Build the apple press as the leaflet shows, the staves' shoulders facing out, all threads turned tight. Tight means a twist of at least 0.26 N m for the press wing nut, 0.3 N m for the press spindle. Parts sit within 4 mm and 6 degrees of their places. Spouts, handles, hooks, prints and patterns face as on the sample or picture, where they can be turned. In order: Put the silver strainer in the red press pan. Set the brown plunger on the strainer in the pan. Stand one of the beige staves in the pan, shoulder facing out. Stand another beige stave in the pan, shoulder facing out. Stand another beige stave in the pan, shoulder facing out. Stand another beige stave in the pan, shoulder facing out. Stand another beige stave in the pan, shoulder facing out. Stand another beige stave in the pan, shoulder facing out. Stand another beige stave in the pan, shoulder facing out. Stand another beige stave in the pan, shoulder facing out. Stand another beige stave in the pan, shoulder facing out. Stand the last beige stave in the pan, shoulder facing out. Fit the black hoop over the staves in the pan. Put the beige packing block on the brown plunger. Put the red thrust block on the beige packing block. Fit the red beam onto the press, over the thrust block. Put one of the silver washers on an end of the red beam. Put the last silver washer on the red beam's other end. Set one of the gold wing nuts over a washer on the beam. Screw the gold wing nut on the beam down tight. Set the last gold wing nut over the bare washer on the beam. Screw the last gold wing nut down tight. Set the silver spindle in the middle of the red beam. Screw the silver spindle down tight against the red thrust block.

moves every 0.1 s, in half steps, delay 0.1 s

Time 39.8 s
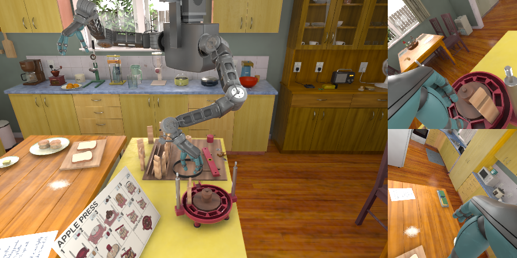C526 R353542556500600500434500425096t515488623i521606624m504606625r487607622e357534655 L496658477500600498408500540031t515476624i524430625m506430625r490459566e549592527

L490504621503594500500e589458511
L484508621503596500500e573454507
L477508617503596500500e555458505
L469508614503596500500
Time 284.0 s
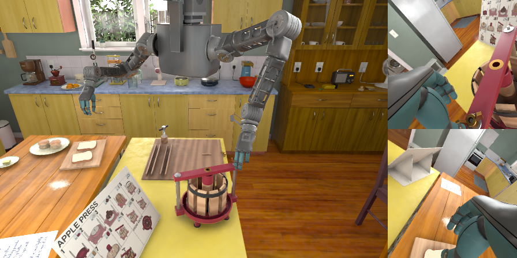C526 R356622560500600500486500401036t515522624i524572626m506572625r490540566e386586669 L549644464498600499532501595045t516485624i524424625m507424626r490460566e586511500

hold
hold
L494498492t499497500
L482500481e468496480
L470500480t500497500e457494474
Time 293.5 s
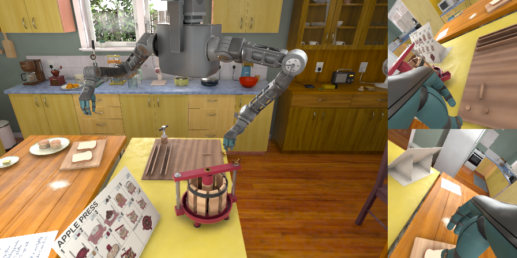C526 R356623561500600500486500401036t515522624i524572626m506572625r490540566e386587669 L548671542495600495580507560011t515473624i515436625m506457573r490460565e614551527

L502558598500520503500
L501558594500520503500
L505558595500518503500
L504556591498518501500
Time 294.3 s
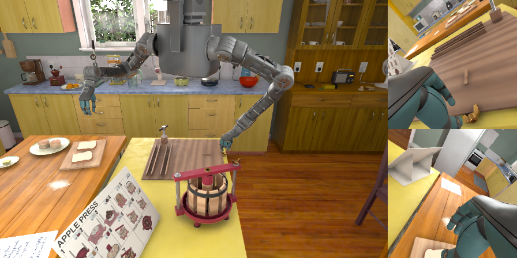C526 R356623561500600500486500401036t515522624i524572626m506572625r490540566e386586669 L549694580490599495592511538011t515472624i515434625m506457574r490460566e614574555

L500502503
hold
hold
hold
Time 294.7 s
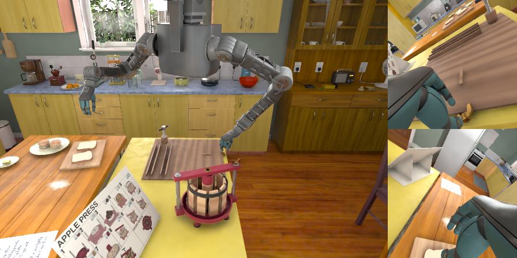C526 R356623561500600500486500401036t515522624i524572626m506572625r490540566e386586669 L549695582490599496592511537012t515473624i515434625m506457574r490460566e613575555

L498504501
L495510504502498499500
L494518505502496499500
L495524504502496499500
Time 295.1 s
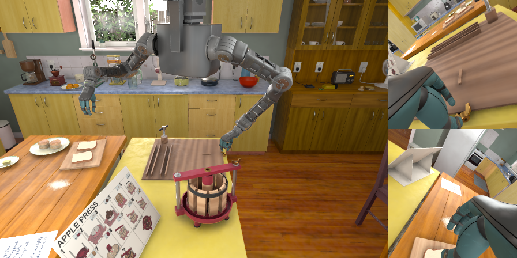C526 R356623561500600500486500401036t515522624i524572626m506572625r490540566e386586669 L549696582491599496592510538012t515473624i515434625m506457574r490460566e613576556

L498524501
L500522500
L501516502
L501508502
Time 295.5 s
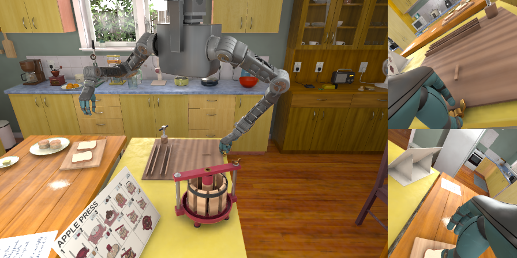C526 R356623561500600500486500401036t515522624i524572626m506572625r490540566e386586669 L548701583491600496591510539012t515473624i515434625m506457574r490460566e611579559

L500504500
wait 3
Lt500499500
L500502500t501495499i501504499m500500499r500500499
Lt500495500i500504500m500499500r500500501
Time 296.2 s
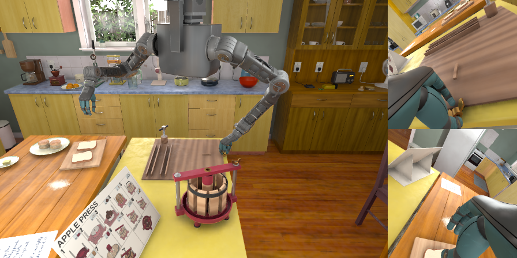C526 R356623561500600500486500401036t515522624i524572626m506572625r490540566e386586669 L548702583491600497591509539012t515472624i515434625m506457574r490460566e611580559

L500502500
Lt500497501i500503501r500500501
Lt500496500i500504500
Lt500495500i501505500
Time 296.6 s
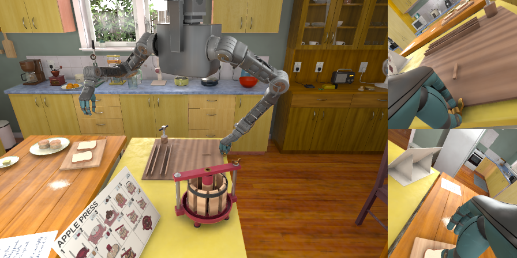C526 R356623561500600500486500401036t515522624i524572626m506572625r490540566e386586669 L548702583491600496591510539005t515468624i515438626m506456574r490460567e611581559

Lt500495500i501507500
Lt500497500
Lt500497499i501505498r500500499
Lt500492497i501509496m500500498r500500497
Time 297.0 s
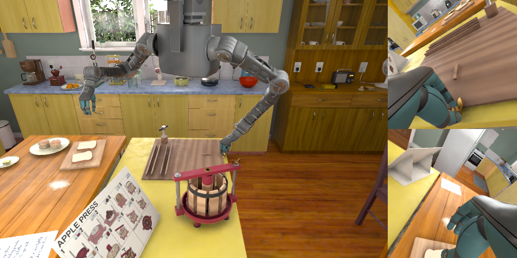C526 R356623561500600500486500401036t515522624i524572626m506572625r490540566e386586669 L548702583491600496591510539001t515464625i516440627m506456574r490460567e611580559

Lt501488496i502513495m500500497
Lt501488496i502512496m500500497r500500497
Li502513496m500500497r500500497
Lm500500497r500500497
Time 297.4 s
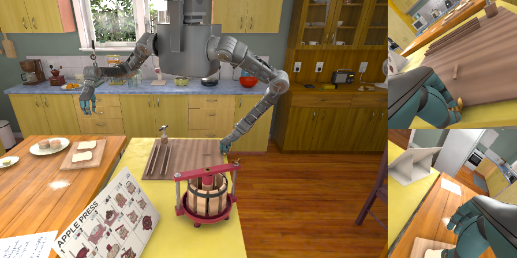C526 R356623561500600500486500401036t515522624i524572626m506572625r490540566e386586669 L548702583491600496591510539000t515463624i516441626m506456571r490460563e611581559

Lm500500497r500500497
hold
Lm500500497r500499497
hold
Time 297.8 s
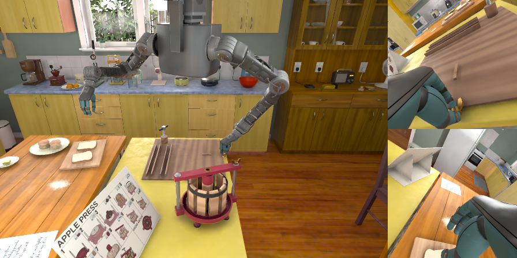C526 R356623561500600500486500401036t515522624i524572626m506572625r490540566e386586669 L548702583491600496591510539000t515463624i516441626m506456568r490460559e611580559

L501498502
L501492502m500500497r500499498
L498486501500502500500
L496484501501508502500
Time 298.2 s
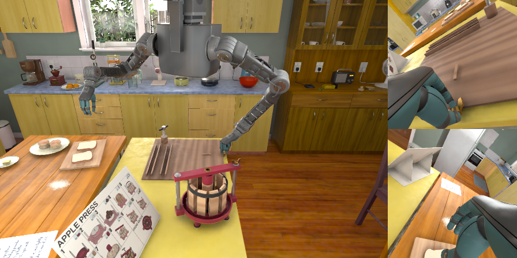C526 R356623561500600500486500401036t515522624i524572626m506572625r490540566e386586669 L548701583491600497592510539000t515463624i516442626m506455565r490458557e611580559

L487488506501522502500
L476492509503538503500
L469496513504548502500
L469498513504550502500
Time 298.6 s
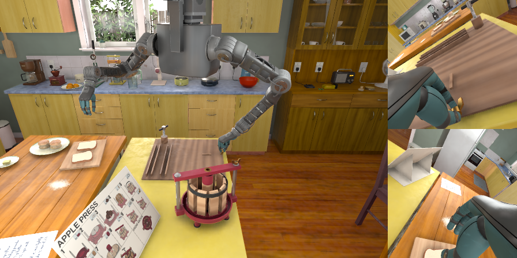C526 R356623561500600500486500401036t515522624i524572626m506572625r490540566e386586669 L544699585489599500597511520000t515463624i516442626m506455564r490458556e612579555

L468498514505550503500
L465498514505550503500
L466498513504550502500
L469498513503548503500
